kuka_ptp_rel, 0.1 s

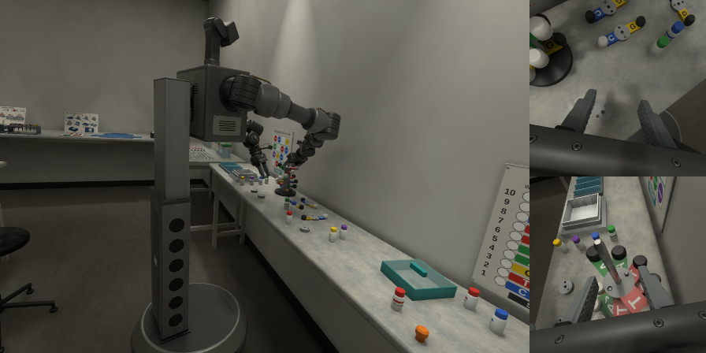R joints 77 14 -103 75 -25 12 -111, 593 77 175, 8 77 -63, 100 -9 0, 56. L joints 71 25 -100 125 -56 -43 -62, 406 42 135, 28 -42 -86, -83 -56 0, 58. Torso joints 841. Base. Camera -413 -1086 467, 57 79 -24, 82 -56 9

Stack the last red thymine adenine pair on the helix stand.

R: PTP_REL {A1 0.11, A2 0.30, A3 0.04, A4 0.42, A5 -0.06, A6 -0.08, A7 0.06}
R: GRIP(57.4)
L: PTP_REL {A1 -0.26, A2 0.10, A3 -0.05, A4 -0.12, A5 0.18, A6 -0.25, A7 -0.13}
